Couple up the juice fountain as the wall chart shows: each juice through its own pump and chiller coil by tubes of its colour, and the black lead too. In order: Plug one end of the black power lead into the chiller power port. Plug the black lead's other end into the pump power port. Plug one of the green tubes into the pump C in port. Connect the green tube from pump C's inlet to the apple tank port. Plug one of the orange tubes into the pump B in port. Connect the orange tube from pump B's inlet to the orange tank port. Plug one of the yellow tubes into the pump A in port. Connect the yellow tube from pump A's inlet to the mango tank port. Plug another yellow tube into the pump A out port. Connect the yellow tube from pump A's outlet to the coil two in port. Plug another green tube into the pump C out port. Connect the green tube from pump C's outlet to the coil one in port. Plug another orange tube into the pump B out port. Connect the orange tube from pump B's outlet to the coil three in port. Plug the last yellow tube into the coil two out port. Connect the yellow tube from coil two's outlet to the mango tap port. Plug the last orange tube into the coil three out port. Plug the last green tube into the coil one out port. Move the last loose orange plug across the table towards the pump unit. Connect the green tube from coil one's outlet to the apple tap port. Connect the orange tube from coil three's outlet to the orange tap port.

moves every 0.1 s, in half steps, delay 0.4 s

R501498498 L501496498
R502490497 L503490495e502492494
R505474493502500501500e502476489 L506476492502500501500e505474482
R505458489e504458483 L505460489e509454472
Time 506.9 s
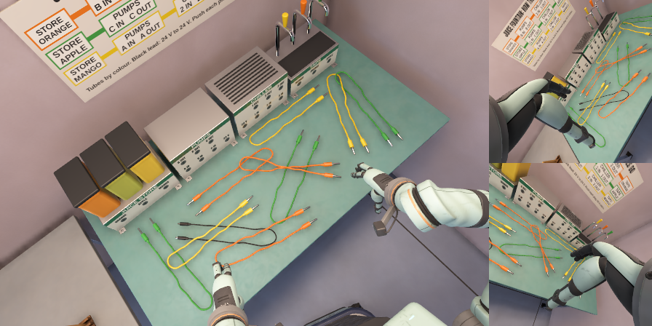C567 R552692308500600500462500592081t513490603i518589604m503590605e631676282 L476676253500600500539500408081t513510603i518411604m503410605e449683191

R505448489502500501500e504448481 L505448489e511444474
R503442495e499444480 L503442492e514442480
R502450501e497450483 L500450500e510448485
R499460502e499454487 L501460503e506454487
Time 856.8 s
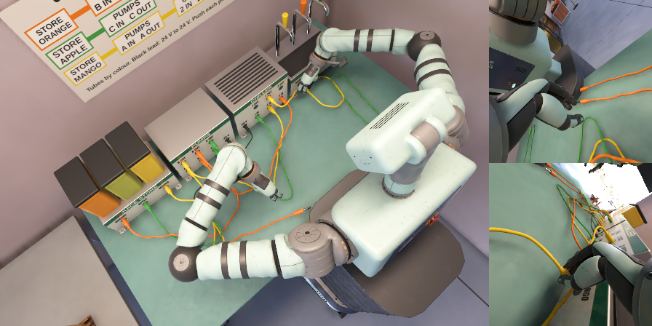C567 R532766435493600506429499429009t514527604i517550605m503549605e616709426 L493743324506599509415500552020t513477604i518445605m503444605e443705271

L547498487500534500500e509502565
L546502486498536499500e512508567
L543510486498534499500
L532540490501524498500
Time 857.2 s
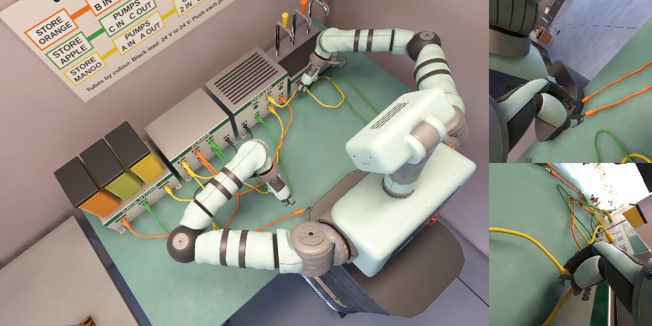C567 R532766435493600506429499429009t514527604i517550605m503549605e616709426 L504743321508600506435501576020t513477604i518445605m503444605e443700282

L521572494501514498500
L509584495500506500500
L503578497
L501556498
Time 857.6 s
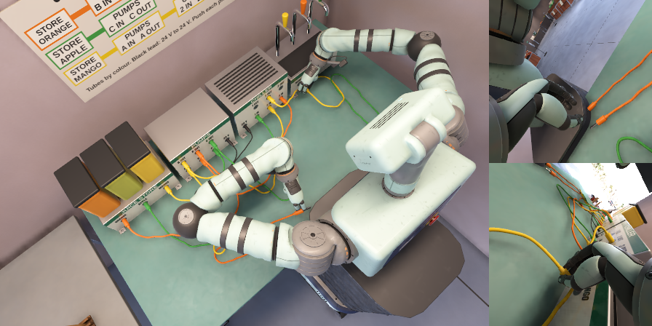C567 R532766435493600506429499429009t514527604i517550605m503549605e616709427 L514744318509600503458501591020t513477604i518445605m503444605e445702297

L501532498
L501514498
hold
hold
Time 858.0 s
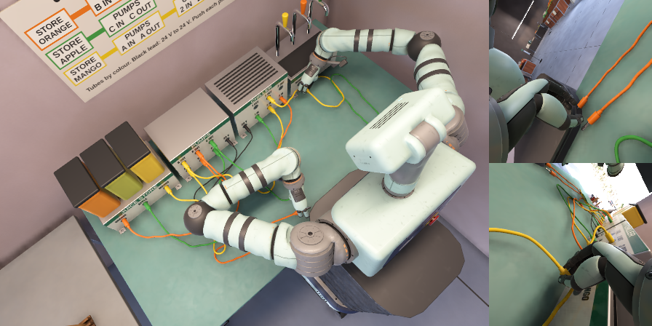C567 R532766435493600506429499429009t514527604i517550605m503549605e616709427 L517762317510600502464502593020t513477604i518445605m503444605e448717299

hold
hold
hold
L498498499
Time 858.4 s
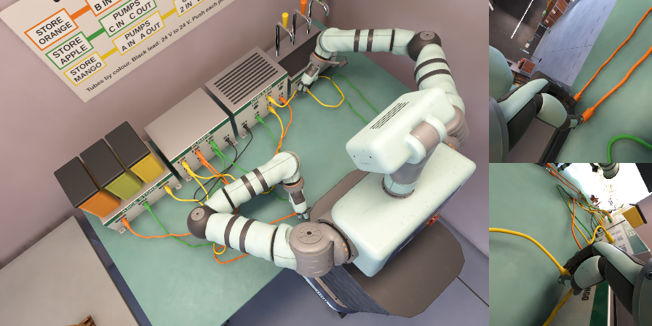C567 R532766435493600506429499429009t514527604i517550605m503549605e616709427 L517767317509600503464501593020t513477604i518445605m503444605e448720298

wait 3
R497496503t503530486i500482492m501489495 L498506499
R495496506t505540476i499474486m501485492 L500516497
R491496511t505540475i499474485m500484492 L500528497
R488498514t505540475i499473485 L500534497500502500500
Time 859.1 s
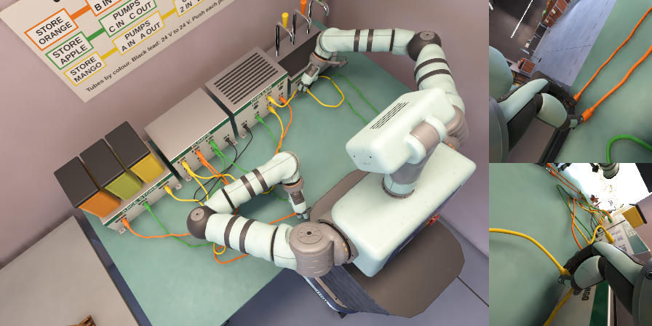C567 R532766435493600506429499429009t514527604i517550605m503549605e616709427 L517767317509600503464501593020t513477604i518445605m503444605e448720298

R488498514 L500528497
R487496515 L500516500
R487496518 L500506500
R486498520
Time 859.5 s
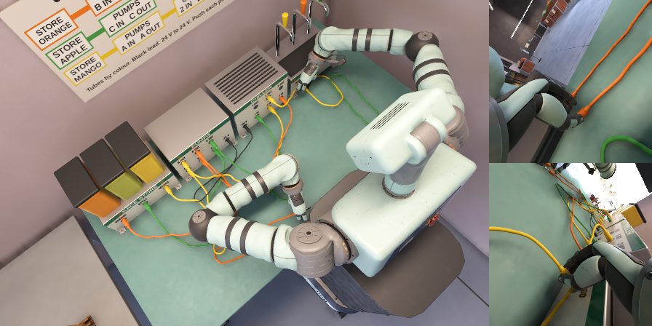C567 R530766436493600506429499429008t515529604i518550605m506549605e614710427 L516772317510600502464501593020t513477604i518445605m503444605e449723297

hold
hold
hold
R499498502t501537478i497475487 Lt500495500i500504500m500504500
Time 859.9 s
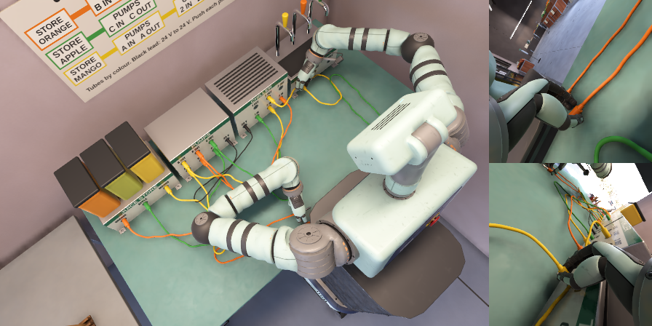C567 R528766439493600505430499429008t518529604i519550605m509549606e611711427 L516775317510600502464501593020t513477604i518445605m503444605e450727296

R501498498t498522490i498486494m496491495
R503498500t495502499i499500499m496501499 Li500504500m500504500
Rt495495500i499505500m497506499 Lt500496500i500504500m500505500
R500498500t495494500i499505500m498506499 Lt500501500i500499500m500502500
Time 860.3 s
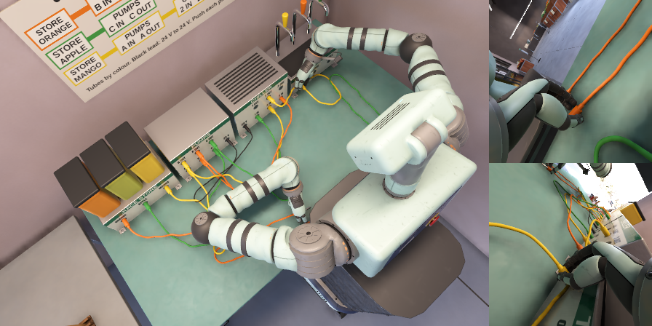C567 R528766439493600506430499429008t518529604i519550605m508549606e610711427 L516775317509600503464501593020t513477604i518445605m503444605e450727296

R498496499t496494500i499504500m498505500 L500498500501498498500t500494498i500504499m500501499
R501486496t499497500i500502500m497504500 L493494502501494498500t501486495i500508497m500503498
R508472494t500500501 L485488506503490497500t502481493i499512496m500505498e492496475
R523458488500502500500t501501500i500499500m499501500 L473480511504480493500m500505498
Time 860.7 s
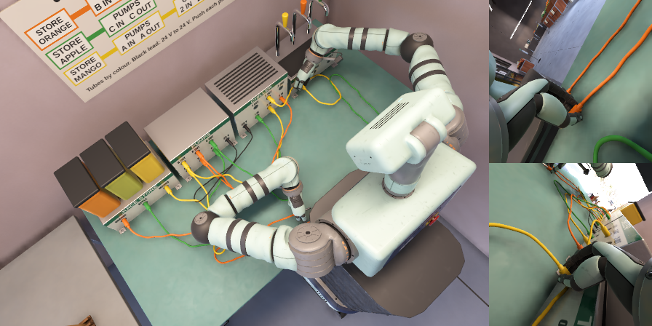C567 R528766439493600506429499429014t514526604i518553605m505553605e611711427 L516775317510600502464501593012t513473605i518449606m503449606e450727296

R540446486500504500500i500499500 L460474516505472491500m501506498
R563446487500506500500m500499501 L455472520505468491500i500512495
R581452487502506501500 L455470520505468491500
R586452488500506503500m501498500e586454478 L455468520508466491500m500506497
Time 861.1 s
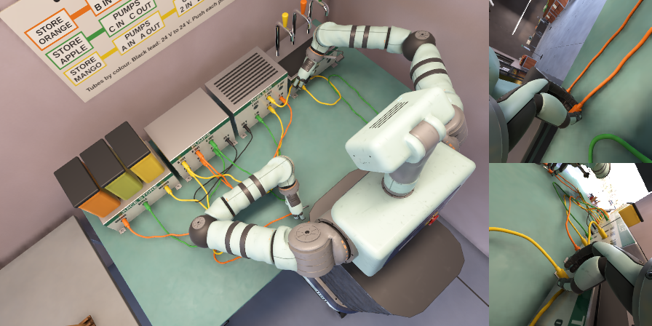C567 R529762438493600506429499429022t512523605i518556605m502558605e612709427 L514774318512599505458501591010t513471604i517449605m503449605e449726293

R586454488499508502500 L454468521509466492500
R580458488500506500500 L452470520509466492500
R570464491500506500500 L454470521509466492500
R550474493 L454470521511466493500
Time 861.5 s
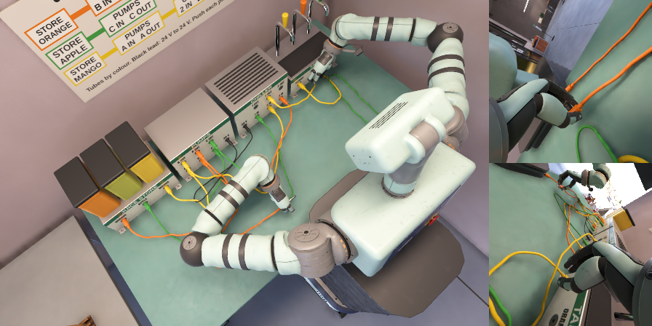C567 R544751436492599508426499433020t513523604i518555605m502557606e627701425 L504767323517598512437501578010t513471604i518450605m504449605e445720280

R531484494498502499500 L455468520509466495500
R514490496 L456464521509466495500
L460458524511468496500
L465448526511466496500
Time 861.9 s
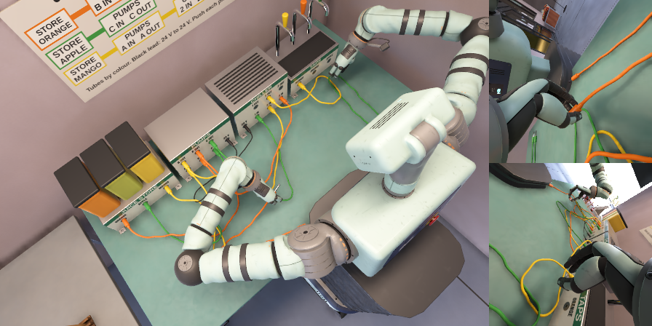C567 R559744434491599509423499436019t513523604i518555605m503556605e644691418 L495762328519596522421501561010t513472604i518450605m503449605e444714268

L473436527511466496500
L480422530510466498500
L487410534510468498500
L492406535511468499500
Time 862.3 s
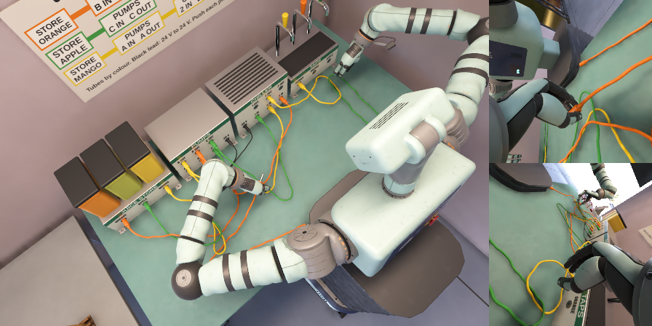C567 R562742433492599509422499437019t513523604i518555605m503556605e647689416 L483752334514592536407501536010t513472604i518450605m503449605e445709260

L493404536511468499500
L493402536510468500500
L492402535510468500500
L493404536510468500500
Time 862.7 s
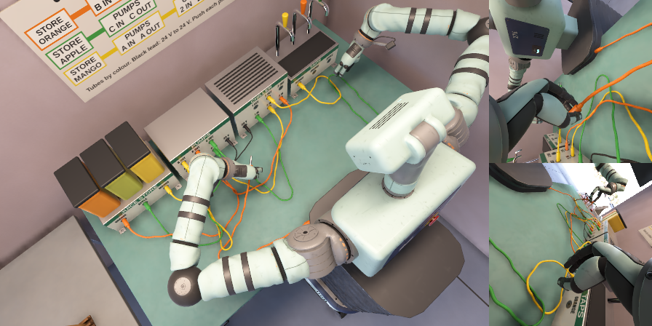C567 R563742433492599509422499437019t513523604i518555605m503556605e647689416 L479734342505589545401501511010t513472604i518450605m503449605e445701256

L498406537510468501500e499462520
L511410546509468502500
L529422553506470502500
L551446561504476501500
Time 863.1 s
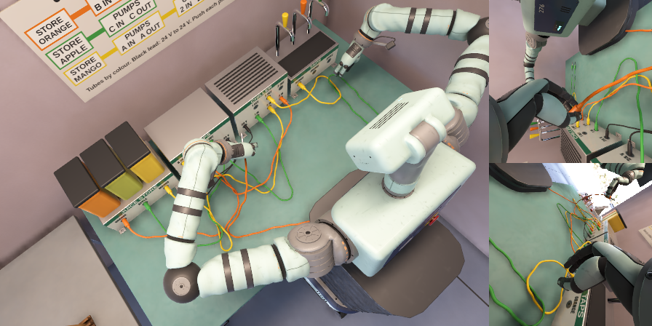C567 R563742433492599509422499437019t513523604i518555605m503556605e647689416 L477713351493586551401500485010t513472604i518450605m503449605e445693258

L570466566503482500500
L580480566498486499500
L581490565498488499500
L583492563498488499500
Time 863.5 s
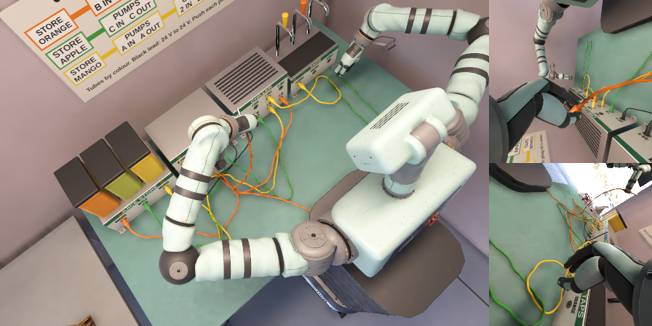C567 R563742433492599509422499437019t513523604i518555605m503556605e647689416 L479696360481583552406500465010t513472604i518450605m503449605e445685268

L584492562498488499500
L585492563498488499500
L584494565498490499500
L583494563497490497500
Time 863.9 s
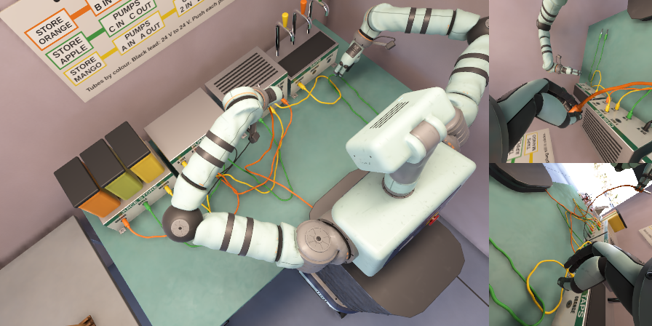C567 R563742434492599509422499437019t513523604i518555605m503556605e647689416 L495691375475584548412501453010t513472604i518450605m503449605e446678289

L580498564497488497500
L573516563497490495500
L559540557494492492500
L529568543489494491500
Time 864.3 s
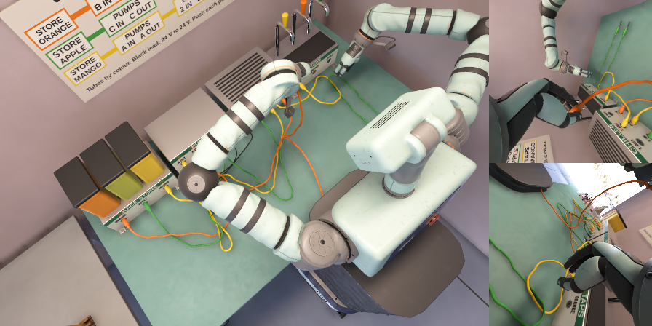C567 R563742434492599509422499437019t513523604i518555605m503556605e647689416 L515689392472586543417500444010t513472604i518450605m503449605e456671310

L500590526486496488500
L483600514486500486500
L477600509487500487500e484568510
L478600508486500488500e488566508
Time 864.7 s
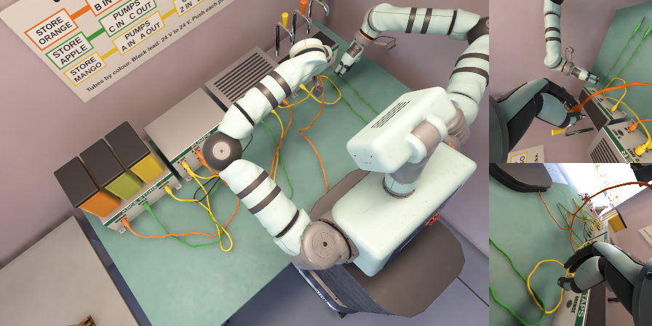C567 R563742434492599509422499437019t513523604i518555605m503556605e647689416 L530695406473589535422501438010t513472604i518450605m503449605e470668327

L478598508485500487500e489566504
L478598508485500487500e493570505
L477596509486500488500
L476588514488500490500
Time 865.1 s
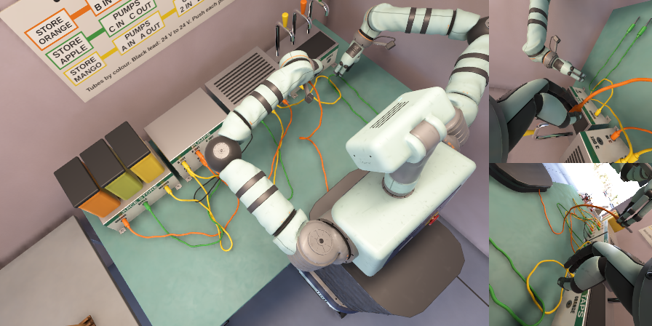C567 R562742434492599509422499437019t513523604i518555605m503556605e647689416 L527715409480595526422501437010t513472604i518450605m503449605e468682331

L475572518491500492500
L477546518495500496500
L483522514
L491506508
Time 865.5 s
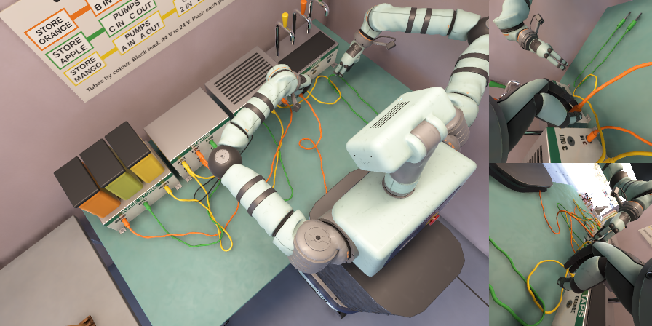C567 R563742434492599509422499437019t513523604i518555605m503556605e647689416 L522740412490599513423501437010t513472604i518450605m503449605e466697332

hold
L500496497
hold
hold
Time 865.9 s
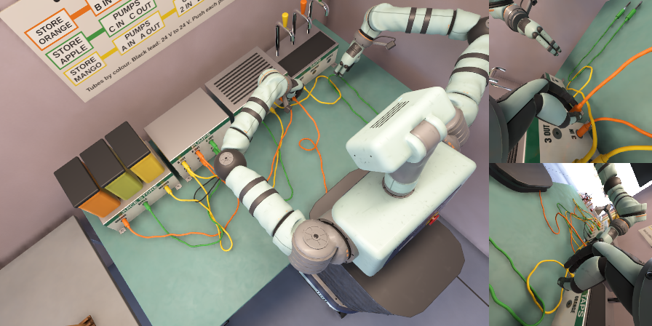C567 R563742434492599509422499437019t513523604i518555605m503556605e647689416 L517750416493599509422501437010t513472604i518450605m503449605e468706333

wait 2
L498496496
R498496496
L501496496
R500496497
hold
L498496499
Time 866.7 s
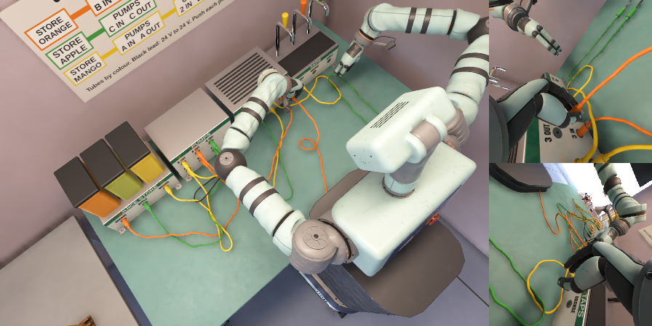C567 R563742434492599508422499437019t513523604i518555605m503556605e647689416 L517750416493599510422501437010t513472604i518450605m503449605e468706333

L493498502498500499500
L489498507
L487496513500500497500
L486496514
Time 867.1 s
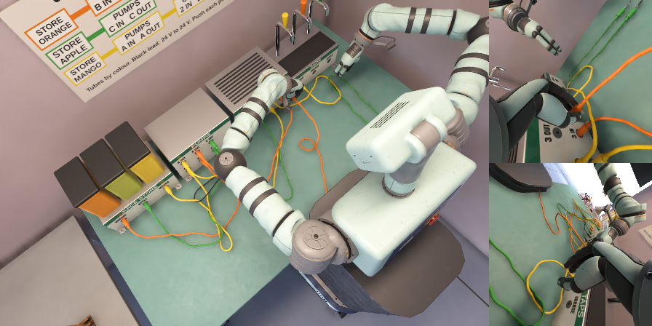C567 R563742433492599508422499437019t513523604i518555605m503556605e647689416 L517750416493599510422501437010t513472604i518450605m503449605e468706333

L488498511
L491498508
L495496503
hold
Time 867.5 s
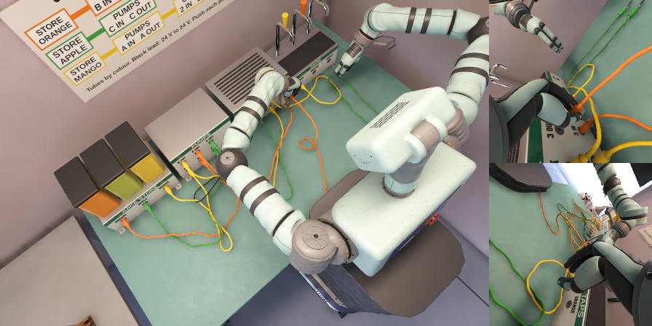C567 R563742433492599509422499437019t513523604i518555605m503556605e647689416 L515750418495599509422501437010t513472604i518450605m503449605e470707334

hold
L494498501
L491498505t503472487i499518493m500508497
L488498508t505462477i498525487m501513494
